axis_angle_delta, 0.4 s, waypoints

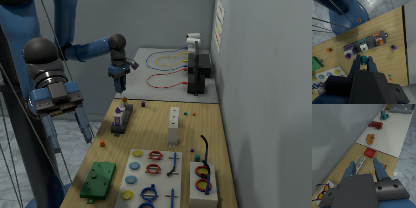R 354 -572 421, 49 -65 -58, -80 -60 0, 54. L 277 150 179, -1 0 -100, 54 84 0, 23. Base. Camera 575 -1009 766, -10 86 -49, 99 11 0

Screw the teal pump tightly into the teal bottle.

right position: 0.0 0.0 0.0
left position: 0.0 0.1 -1.9; gripper: 1.4
base: 0.0 0.0 0.0
